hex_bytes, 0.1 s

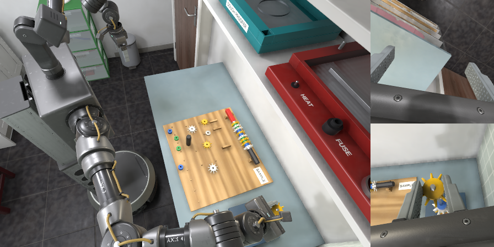R 308 707 131, 74 58 34, 42 0 -91, 32. L -321 683 887, 0 100 0, -54 0 84, 110. Base. Camera 1017, 1 83 55, 100 -1 0

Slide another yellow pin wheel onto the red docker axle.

79C80585080C78E811FFF800800800800800800000800800800
